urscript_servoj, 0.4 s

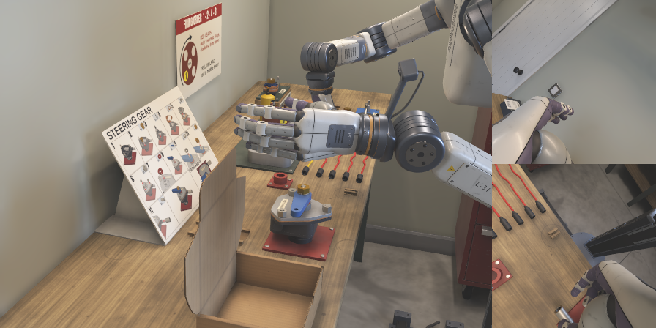R joints 54 34 -76 112 67 -97 -123, 430 -106 193, 48 16 -86, -83 -25 -50, 22, tips 15 21 124, 15 73 125, 7 43 74, -10 40 66, -22 39 59. L joints -33 18 49 135 54 -24 75, 400 467 458, 91 -40 3, -40 -91 -9, 96, tips 15 12 123, 21 -106 124, 4 -106 125, -13 -107 122, -28 -104 102. Torso joints 928. Base. Camera 199 1282 725, 25 -88 -39, -96 -29 2
servoj([0.9491, 0.5915, -1.3256, 1.9531, 1.1626, -1.6969, -2.1509]) # right
rq_move(197) # right
set_thumb([0.015, 0.021, 0.124]) # right
set_index([0.015, 0.073, 0.125]) # right
set_middle([0.007, 0.043, 0.074]) # right
set_ring([-0.010, 0.040, 0.066]) # right
set_little([-0.022, 0.039, 0.059]) # right
servoj([-0.5688, 0.3195, 0.8612, 2.3643, 0.9479, -0.4161, 1.3110]) # left
rq_move(0) # left
set_thumb([0.015, 0.012, 0.123]) # left
set_index([0.021, -0.106, 0.124]) # left
set_middle([0.004, -0.106, 0.125]) # left
set_ring([-0.013, -0.107, 0.122]) # left
set_little([-0.028, -0.104, 0.102]) # left
set_torso([0.928])
set_base([0.000, 0.000, 0.0000])

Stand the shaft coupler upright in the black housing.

halt
